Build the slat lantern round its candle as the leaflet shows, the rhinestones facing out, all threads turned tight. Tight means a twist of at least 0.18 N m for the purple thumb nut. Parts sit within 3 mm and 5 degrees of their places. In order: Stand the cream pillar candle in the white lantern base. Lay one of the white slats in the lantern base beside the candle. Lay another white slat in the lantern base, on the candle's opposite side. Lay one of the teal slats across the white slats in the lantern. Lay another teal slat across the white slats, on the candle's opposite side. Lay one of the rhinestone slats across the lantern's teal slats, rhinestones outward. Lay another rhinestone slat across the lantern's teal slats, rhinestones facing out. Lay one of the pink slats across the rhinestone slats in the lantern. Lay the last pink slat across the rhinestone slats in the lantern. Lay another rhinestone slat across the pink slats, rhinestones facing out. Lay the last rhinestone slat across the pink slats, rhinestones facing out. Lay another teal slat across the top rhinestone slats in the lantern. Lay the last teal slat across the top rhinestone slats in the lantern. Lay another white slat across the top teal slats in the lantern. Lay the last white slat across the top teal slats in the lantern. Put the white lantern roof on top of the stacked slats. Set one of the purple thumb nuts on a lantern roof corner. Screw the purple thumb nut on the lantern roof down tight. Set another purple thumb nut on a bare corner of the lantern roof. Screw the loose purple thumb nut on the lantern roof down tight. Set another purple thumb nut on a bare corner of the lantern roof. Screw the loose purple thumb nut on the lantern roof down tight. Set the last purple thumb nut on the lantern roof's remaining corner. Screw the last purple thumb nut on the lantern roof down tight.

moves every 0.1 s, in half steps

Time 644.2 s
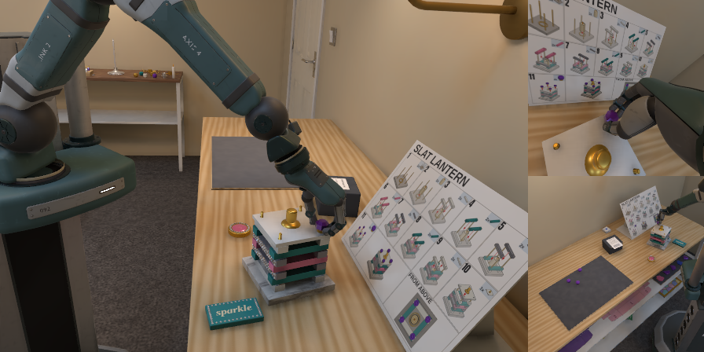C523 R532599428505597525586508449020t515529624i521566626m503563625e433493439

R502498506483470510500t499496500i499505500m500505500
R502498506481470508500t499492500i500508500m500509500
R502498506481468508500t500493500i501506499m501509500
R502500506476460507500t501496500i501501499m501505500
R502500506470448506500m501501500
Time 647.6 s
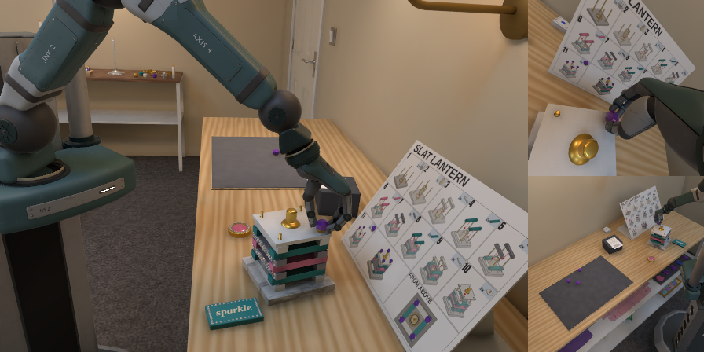C523 R532599429492600502598509483017t511532624i521564625m503563625e435495440

R499498496t509530487
hold
hold
R500500497504508499500
R500500497506512498500
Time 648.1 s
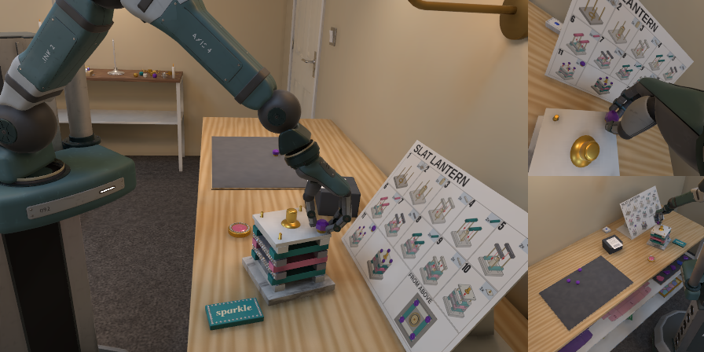C523 R532599428492600505597509479017t512532624i521564625m503563625e435495440

R499498496509514499500
R499500496509514499500t510530487m501490496
R498500497509514499500
R498500497508514497500
R499500498508514497500
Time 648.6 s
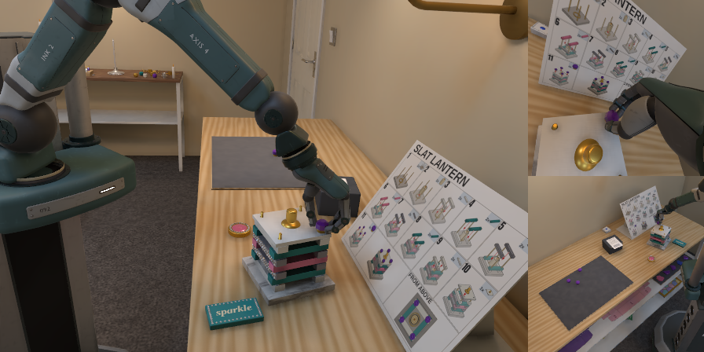C523 R532599428496599513594508467017t512532624i521565625m503563625e435494440

R499500498509514499500
Rt511530487
hold
hold
R499500498504508499500
